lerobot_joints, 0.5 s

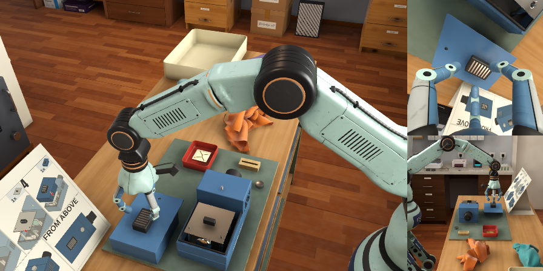R joints -13 41 73 -3 58 -81, 575 140 919, 0 -1 -100, -11 99 0, 59, tips 0 -38 147, 32 19 146, -33 19 146. Torso joints 265. Base. Camera 136 634 1679, 36 -68 -64, -89 -45 -2
{"j1.pos": -13.5, "j2.pos": 41.2, "j3.pos": 73.2, "j4.pos": -2.6, "j5.pos": 57.7, "j6.pos": -81.4, "grip.pos": 42, "thumb_x.pos": 0.0, "thumb_y.pos": -38.2, "thumb_z.pos": 146.8, "index_x.pos": 32.4, "index_y.pos": 18.7, "index_z.pos": 146.3, "middle_x.pos": -32.7, "middle_y.pos": 18.5, "middle_z.pos": 146.3, "t1.pos": 265.2, "forward.pos": 0.0, "left.pos": 0.0, "turn_left.pos": 0.0}

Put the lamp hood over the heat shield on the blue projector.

{"j1.pos": -13.6, "j2.pos": 44.1, "j3.pos": 74.0, "j4.pos": -2.7, "j5.pos": 54.1, "j6.pos": -81.1, "grip.pos": 42, "thumb_x.pos": 0.0, "thumb_y.pos": -38.3, "thumb_z.pos": 146.7, "index_x.pos": 32.6, "index_y.pos": 18.7, "index_z.pos": 146.2, "middle_x.pos": -32.8, "middle_y.pos": 18.5, "middle_z.pos": 146.3, "t1.pos": 265.2, "forward.pos": 0.1, "left.pos": 0.0, "turn_left.pos": 0.0}
